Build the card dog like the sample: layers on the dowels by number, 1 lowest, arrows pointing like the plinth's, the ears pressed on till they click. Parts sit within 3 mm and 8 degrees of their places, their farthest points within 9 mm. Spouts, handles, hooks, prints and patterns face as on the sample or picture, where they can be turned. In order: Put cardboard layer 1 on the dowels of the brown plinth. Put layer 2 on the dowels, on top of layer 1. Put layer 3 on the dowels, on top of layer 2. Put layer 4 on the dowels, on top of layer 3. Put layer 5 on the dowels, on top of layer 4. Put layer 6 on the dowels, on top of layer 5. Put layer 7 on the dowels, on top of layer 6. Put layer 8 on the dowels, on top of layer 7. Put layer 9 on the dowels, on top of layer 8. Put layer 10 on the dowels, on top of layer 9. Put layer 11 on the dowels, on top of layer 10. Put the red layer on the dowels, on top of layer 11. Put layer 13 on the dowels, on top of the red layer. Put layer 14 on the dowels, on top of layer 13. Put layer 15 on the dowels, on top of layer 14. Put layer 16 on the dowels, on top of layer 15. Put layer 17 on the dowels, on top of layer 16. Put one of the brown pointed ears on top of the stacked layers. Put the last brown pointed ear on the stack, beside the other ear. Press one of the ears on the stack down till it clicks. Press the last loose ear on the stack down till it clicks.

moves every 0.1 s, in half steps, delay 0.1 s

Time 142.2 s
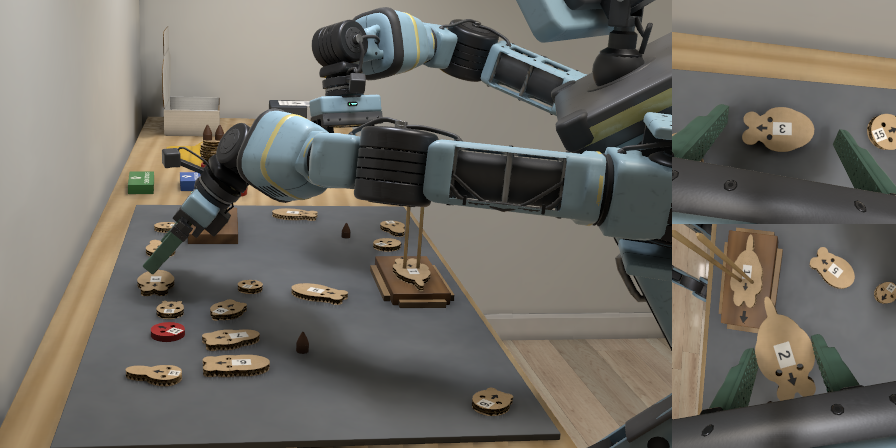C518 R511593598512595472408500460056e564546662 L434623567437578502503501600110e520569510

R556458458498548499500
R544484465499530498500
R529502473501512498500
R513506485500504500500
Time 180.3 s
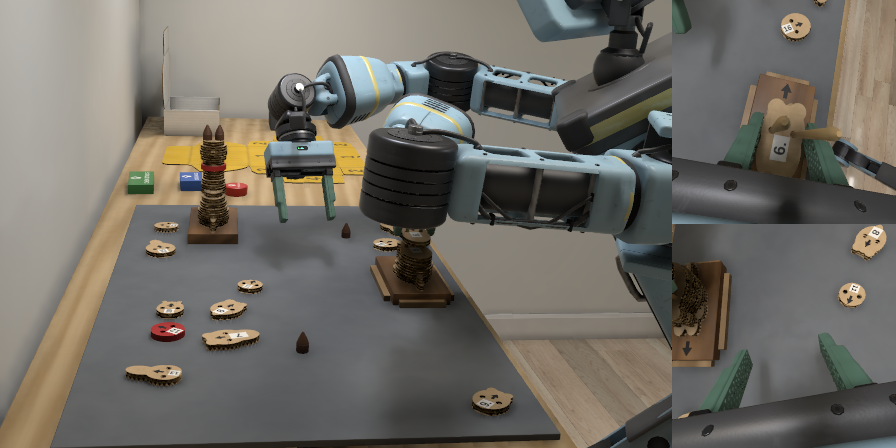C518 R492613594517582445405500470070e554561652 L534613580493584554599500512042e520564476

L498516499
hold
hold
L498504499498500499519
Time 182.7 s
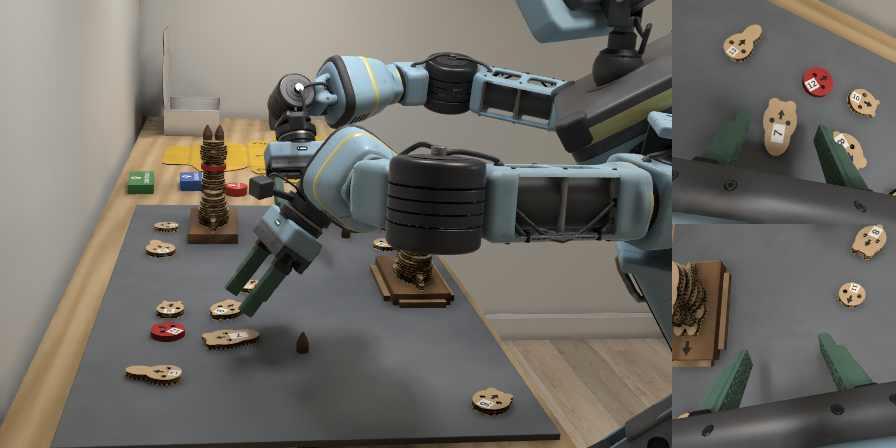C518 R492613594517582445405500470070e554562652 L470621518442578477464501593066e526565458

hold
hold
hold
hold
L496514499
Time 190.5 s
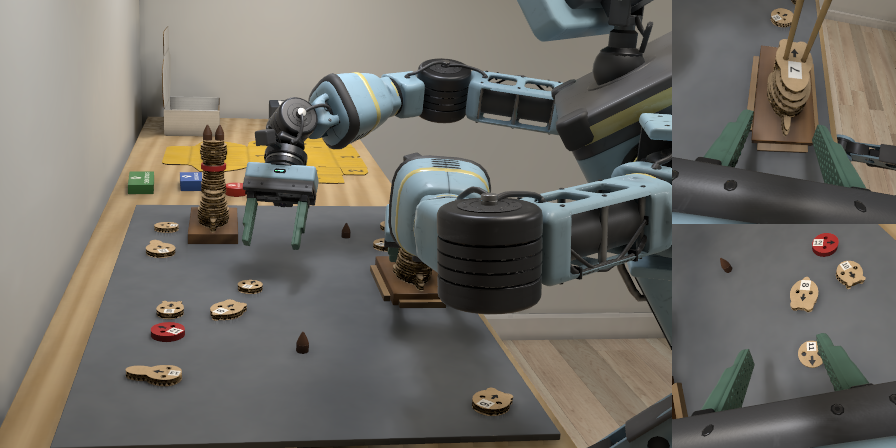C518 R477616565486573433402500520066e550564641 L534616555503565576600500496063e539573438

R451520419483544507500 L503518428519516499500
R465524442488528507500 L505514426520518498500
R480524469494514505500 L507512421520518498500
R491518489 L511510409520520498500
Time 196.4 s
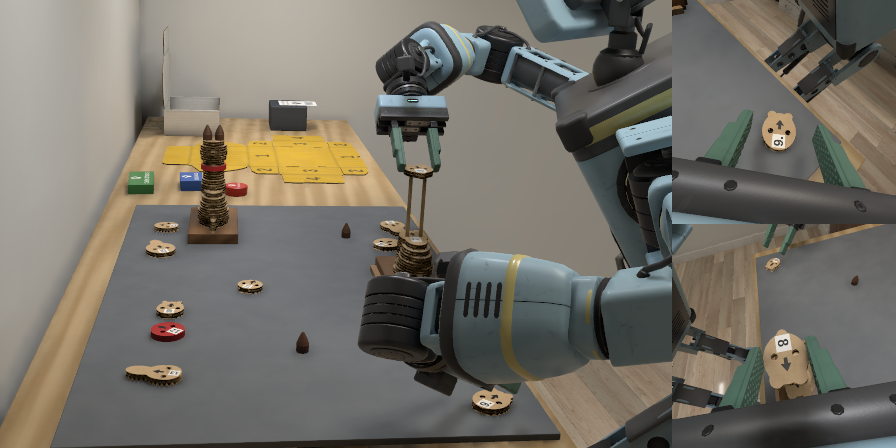C518 R535586578510563423401500488044e579551680 L548623478556556561573500432063e583571412

R500508500
hold
hold
R500516500
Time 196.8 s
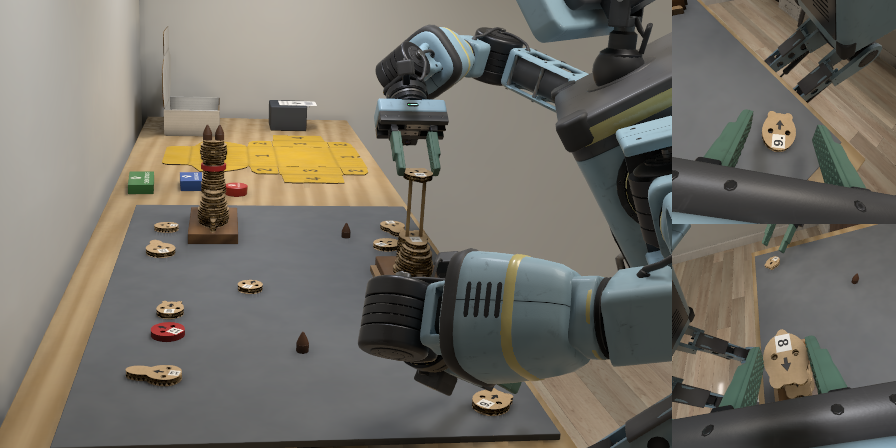C518 R535587579510563423401500488044e579552680 L548623478556556561573500432063e583571412

R500532500
R500552500
R501566498 L500502500
R501574498e492526500 L505514506
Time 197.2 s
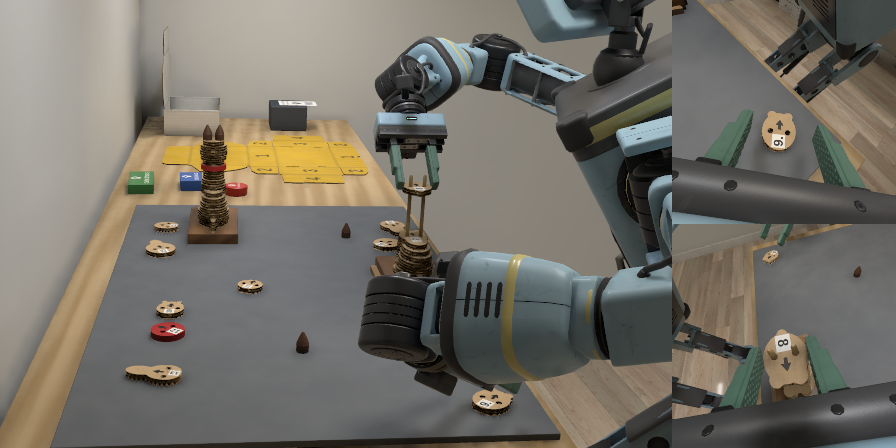C518 R535594579510563423401500488044e579555680 L548623478556556561573500432063e583571412

R500572500e494522500 L509528511
R500562500 L512534514
R501548498 L512534514
R501534498 L509528511
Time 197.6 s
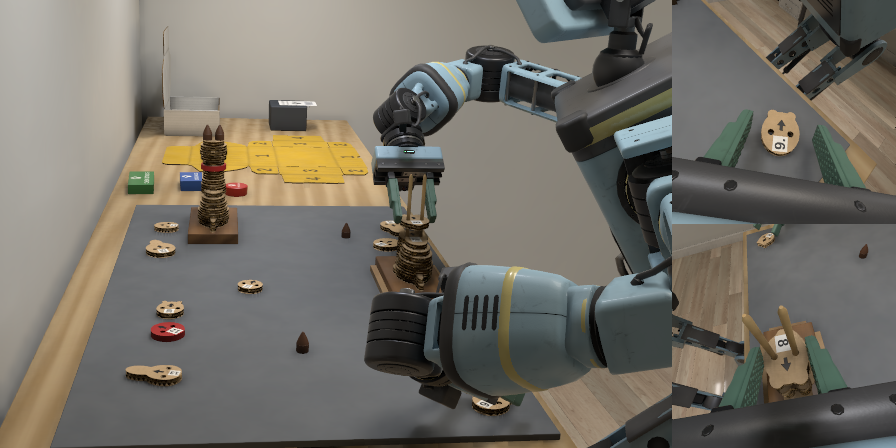C518 R535608579510563423401500488044e577560680 L550628480557556561573500432063e582571412

R500526500 L507520506
L503510503
hold
hold
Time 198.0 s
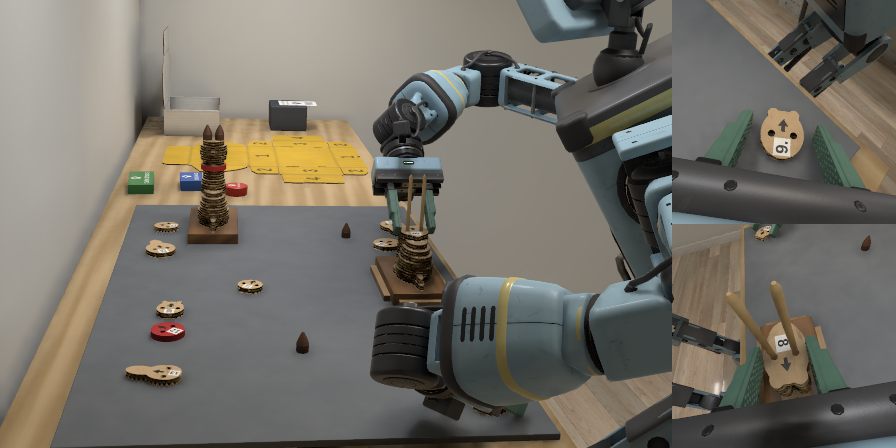C518 R535611579510563423401500488044e577563680 L552632482556556561573500432063e581572412

L500498500500500500469
hold
L498500499
hold
hold
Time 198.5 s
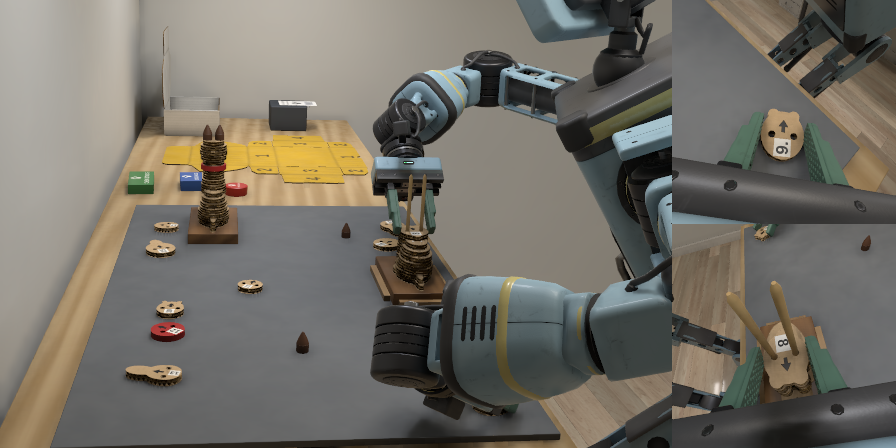C518 R535611579510563423401500488044e577563680 L552632482556556561573500432042e582572412

hold
R501504498502500501519
R499500502 L499498502
R497492511 L498488506
R489480524 L495476517502498499500
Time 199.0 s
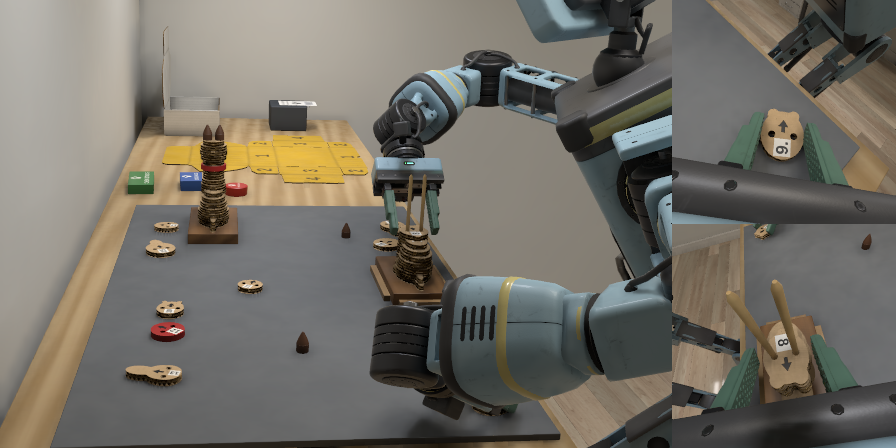C518 R535611579510563423401500488062e577562680 L552632482556556561573500432041e581572412

R464474531500502500500 L485468543506490495500
R432474532500506500496 L476466574509484492500
R399484518498512499500e468500474 L466464600511480491500
R377498500496520499500e449506455 L461460616513474491500
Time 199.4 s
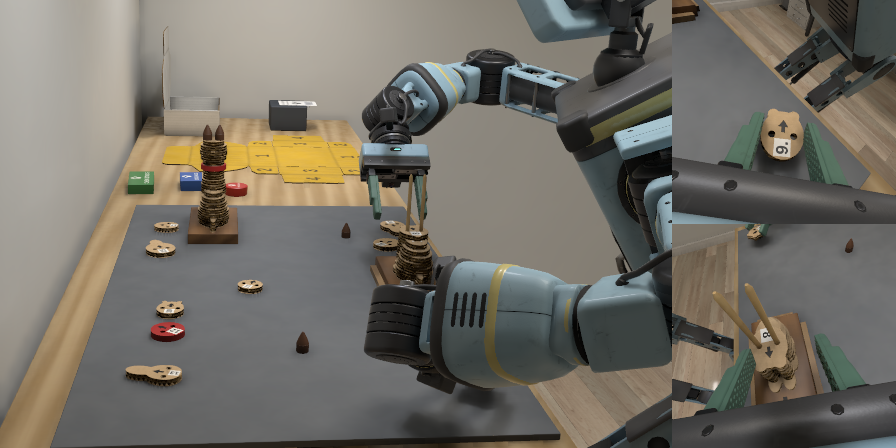C518 R527606585508563423401500490059e577562681 L548625491554552566577500437041e578573413

R369514484492528500500e446520450 L461454622512472493500
R369526471489532503500e447530447 L466448621510470495500
R371536465489534503500 L471442619505470497500
R376544461491534502500 L474438613500472500500e446498528
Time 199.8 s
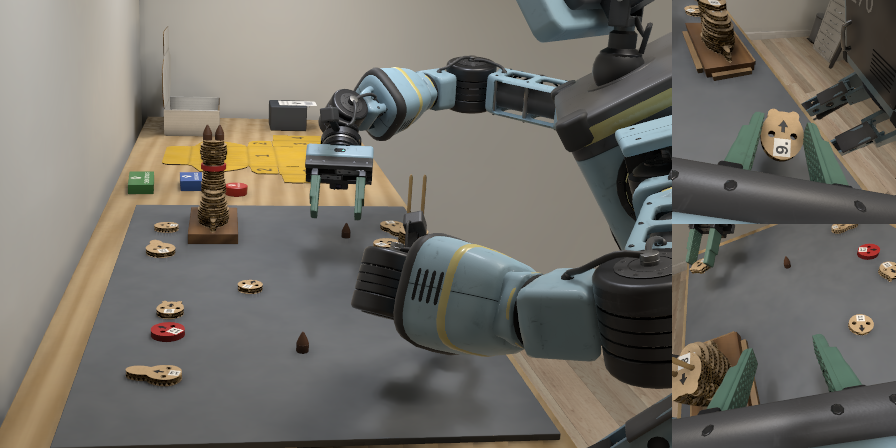C518 R500608582494559419400500508059e566565670 L540616517543544579588500453041e567577417

R387546458496530501500 L478434608497472503500e443488531
R405546461499524502500 L483432604495472503500e438482538
R438542469502516501500 L487434598493474502500e434474545
R469534478502510501500 L490436595493476504500e428462558
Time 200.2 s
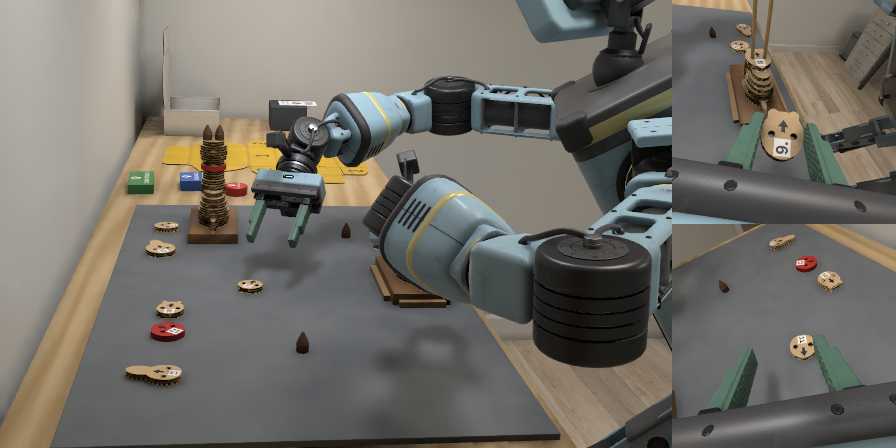C518 R476618574477556420404500528059e555574654 L535602541525546585596500472041e554575424

R489520488 L495442594493478504500e429446564
R499510498 L497446593491478502500
L499446594491478502500
L500454590494478500500
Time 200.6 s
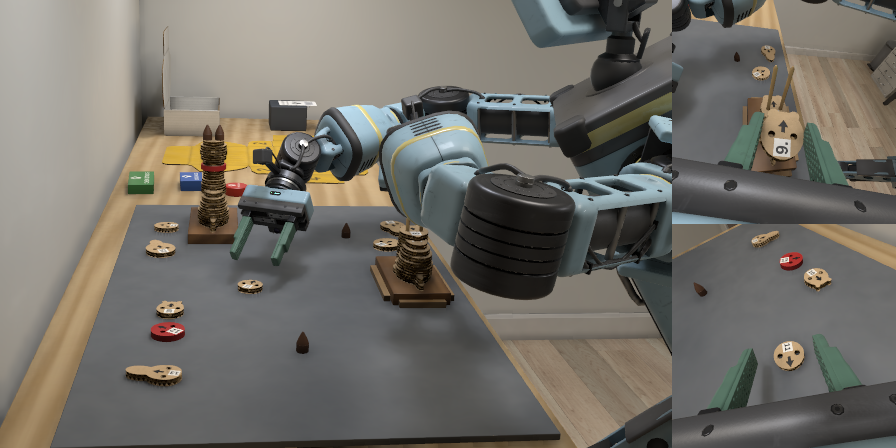C518 R472623571473556422405500532059e553577650 L534589561511551585599500488041e539564438

L501468582496480501500
L501480567496482499500
L500500542498488499500
L499516518
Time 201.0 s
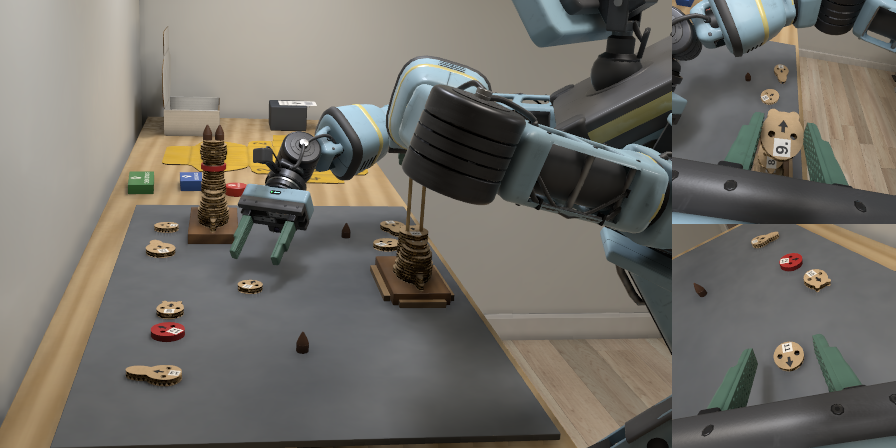C518 R472622571473556422405500532059e553576650 L534582579498555583600500502041e530548457

L501514504
hold
L500502500498500499500
hold
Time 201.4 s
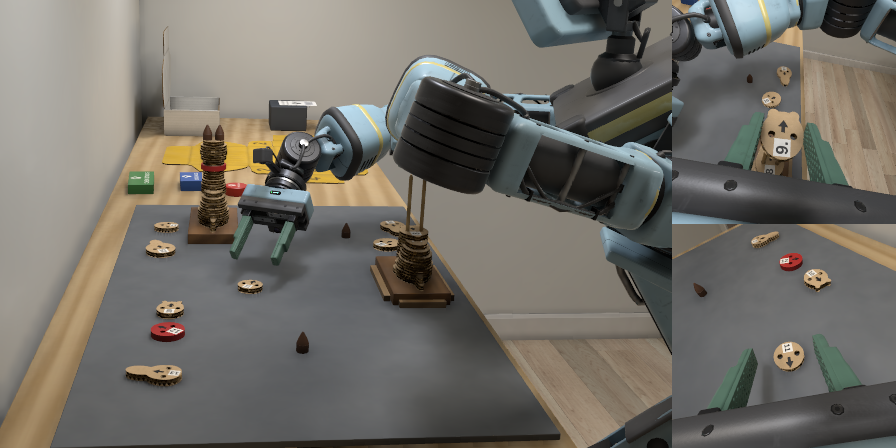C518 R472623571473557422405500532059e553576650 L534584582496555583600501504041e529548459

hold
L499506498
L499514498
L500518500
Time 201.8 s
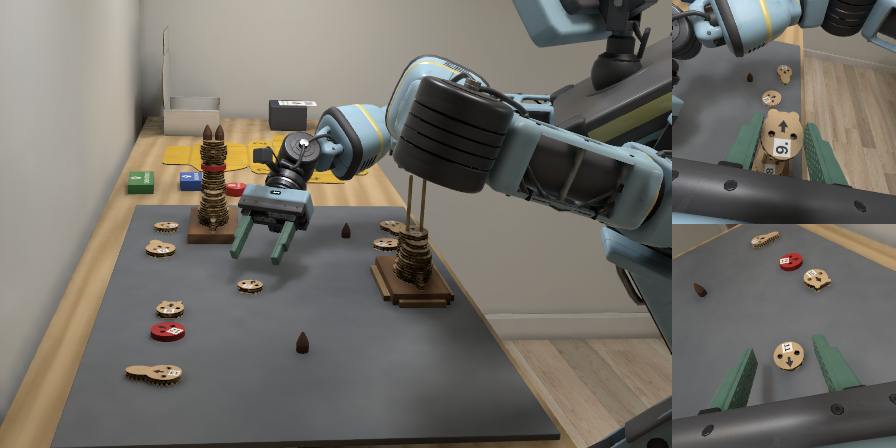C518 R472622571473556422405500532059e553576650 L534584581496556583600500504041e529548460

L500514500e498500501
L500508500
hold
hold
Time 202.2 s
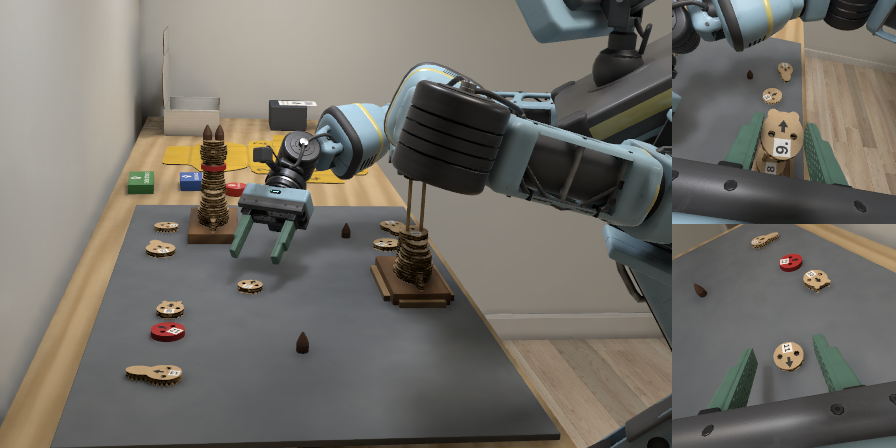C518 R472622571473556422405500532059e553576650 L534587581496556583600500504041e529549460

hold
L498512499
L498526499
L498546499500498500500
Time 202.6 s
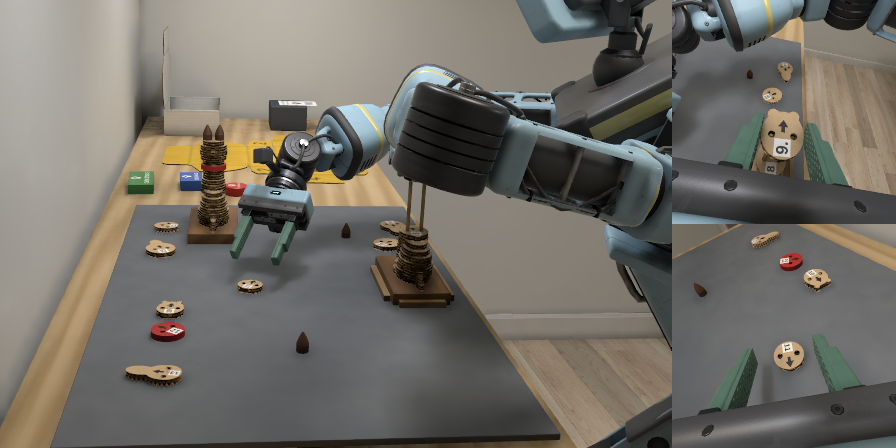C518 R472622571473556422405500532059e553576650 L534588581497556583600500504041e528550460

L498562499
L498568501e488544507
L498566501e489540507
L500556500
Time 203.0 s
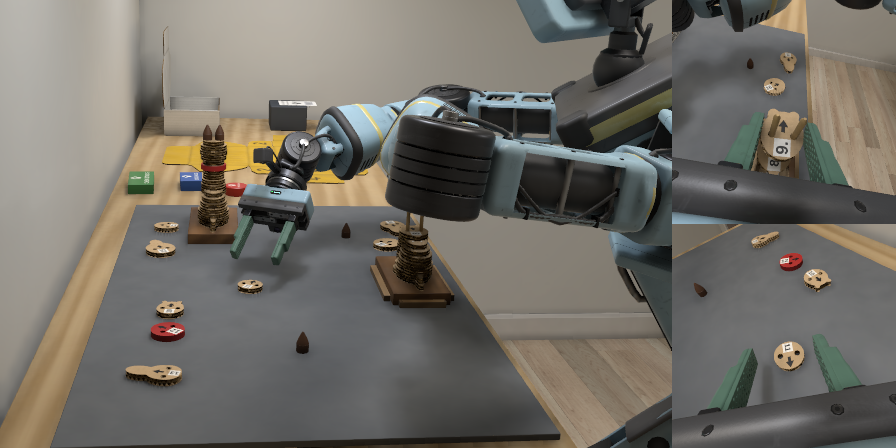C518 R472622571473557422405500532059e553576650 L534599581496555583600500505041e526558460

L500544500
L498530501
L498524501
hold
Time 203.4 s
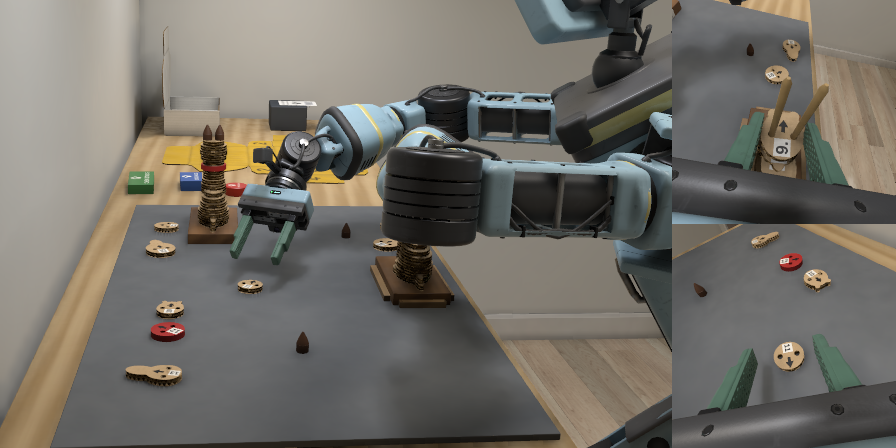C518 R472622571473557422405500532059e553576650 L534608581496555583600500505041e525564461

hold
L498506499
hold
L498506499498500499519
L498504499
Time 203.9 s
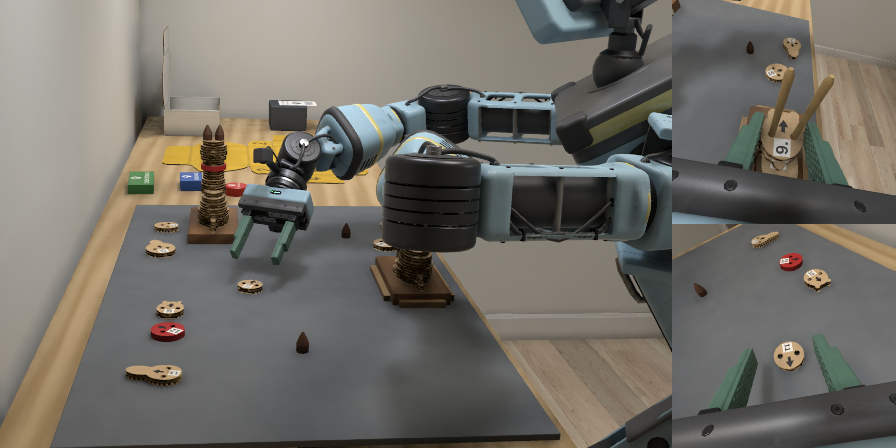C518 R472622571473556422405500532059e553576650 L534609581496555583600500504041e525566461

L499500498
L500488487
L496482472
Re502500501 L473482456496500501500e525456459
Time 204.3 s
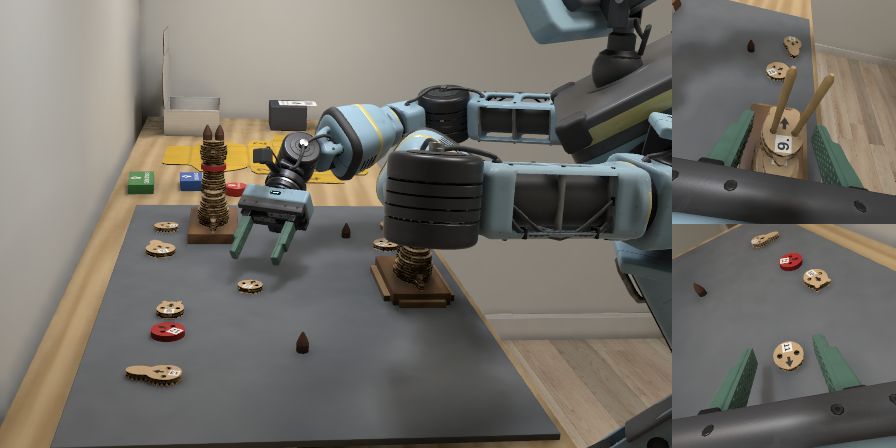C518 R472623571473556422405500532059e553576650 L533608579496556583600500504060e525565460

L449484447494500500500
L423490450492498500500e527478460
L405498455490498499500e516512467
Re501496498 L390506455490498499500e508524480
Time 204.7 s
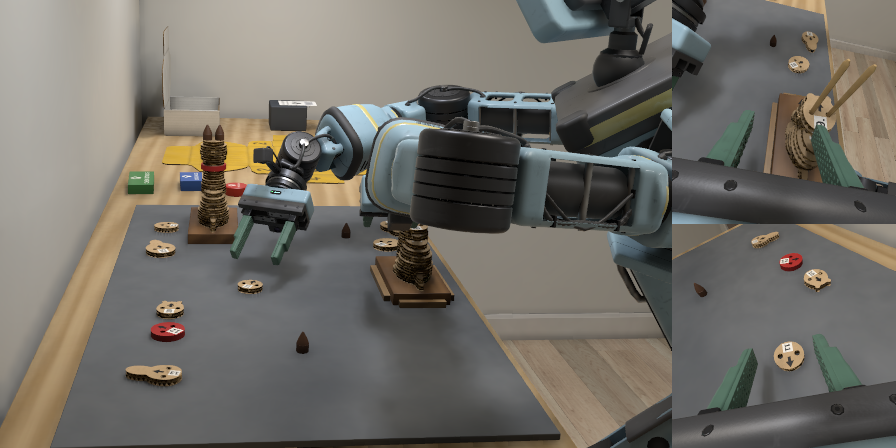C518 R472623571473556422405500532059e553576650 L521605569495560580600500506060e531557450

L380512454490500499500e500526492
L376518454490500499500
L375514458491500502500
L377518457491502502500
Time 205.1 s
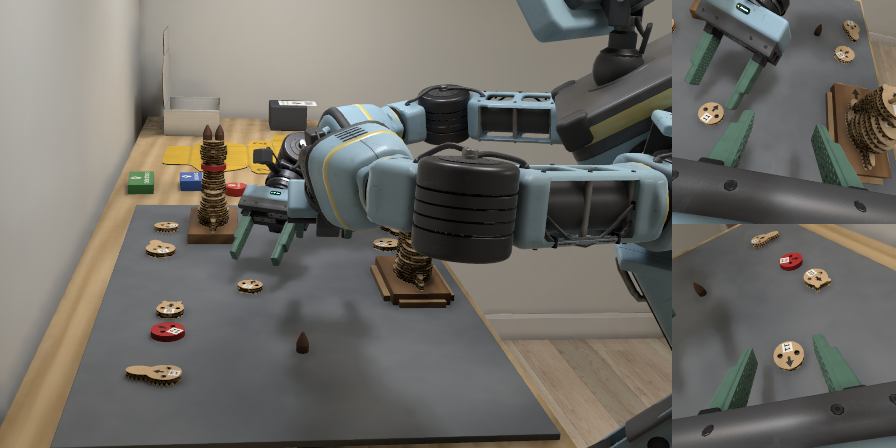C518 R472623571473557422405500532059e553576650 L495608558496566575600500506060e532563448

L377522457492502500500
L382524456490500499500
L386524455489500501500e474510553
L392524455489500503500e476506558
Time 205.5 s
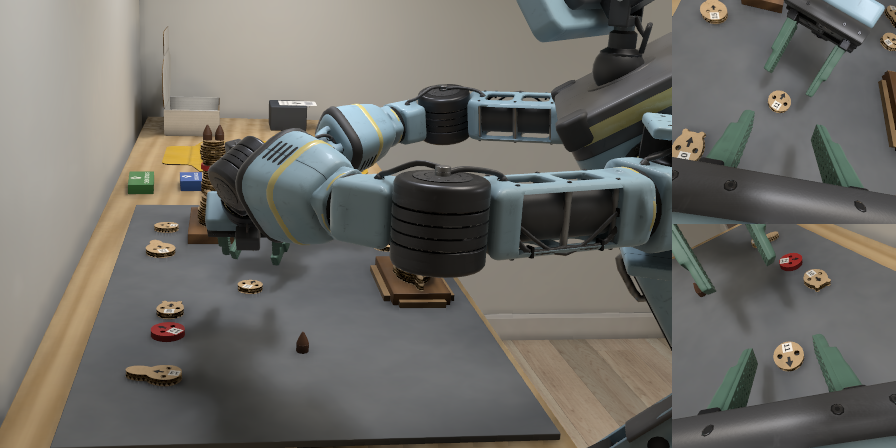C518 R472623571473557422405500532059e553576650 L469613549497571571600499505060e527569456

L401524455487498502500
L415524462489498501500
L430528469489500501500
L449528481
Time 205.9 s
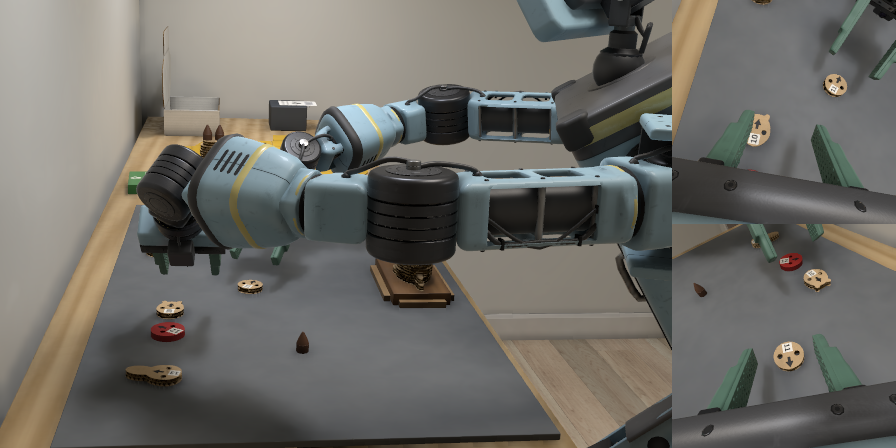C518 R472623571473557422405500532059e553576650 L450618539498576565600499504060e522572470

L471526493496498501500
L487520500
hold
hold
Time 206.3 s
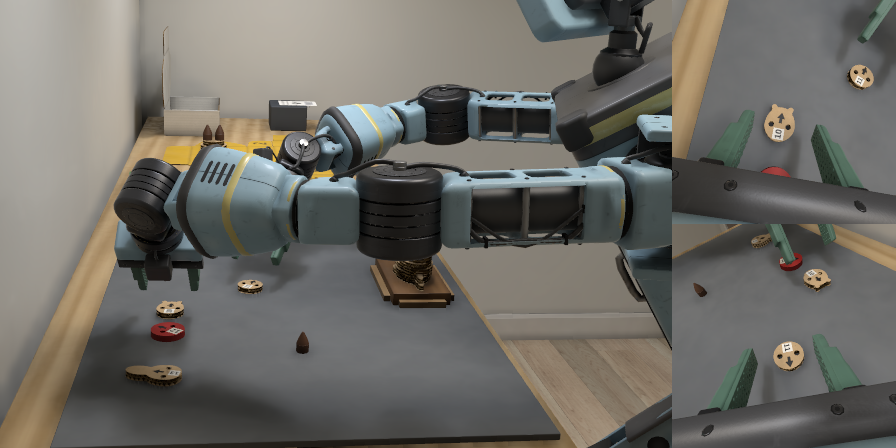C518 R472623571473557422405500532059e553576650 L444623538497577563600500505060e519575481

L499514504
L497530510
L498538514
L500536515
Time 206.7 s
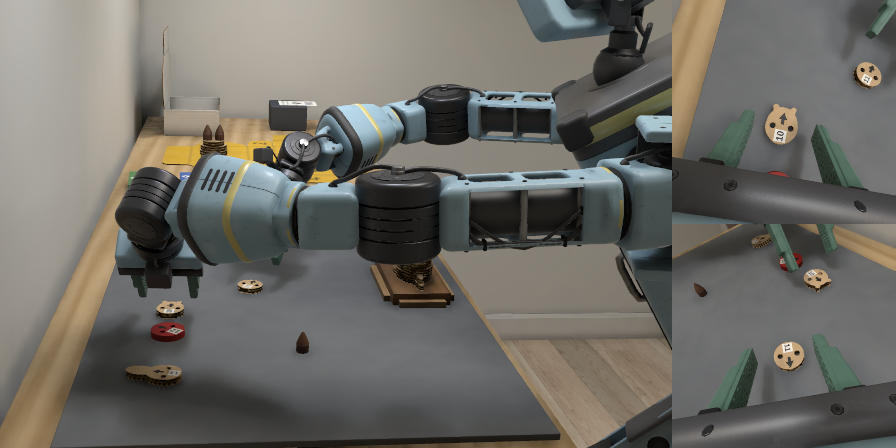C518 R472622571473557422405500532059e553576650 L444627539497578563600500505060e519576482

L499530510
L500522506
L499510504
hold
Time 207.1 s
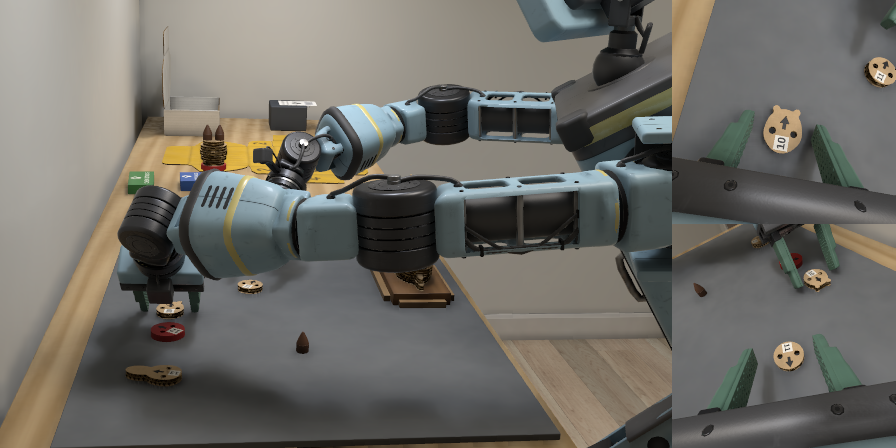C518 R472622571473557422405500532059e553576650 L444633541497578563600500505060e519580486

L500500500
L502500501498500499468
hold
hold
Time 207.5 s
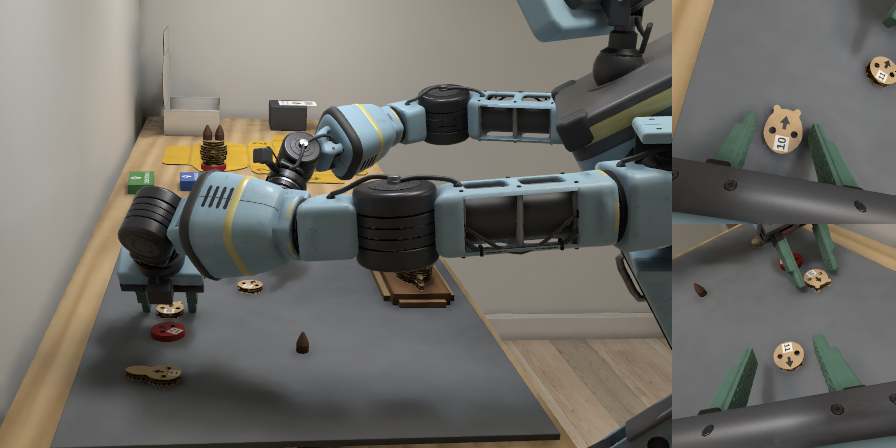C518 R472622571473557422405500532059e553576650 L444633541497578562600500505046e519580486

hold
hold
hold
L502484501
L507466504
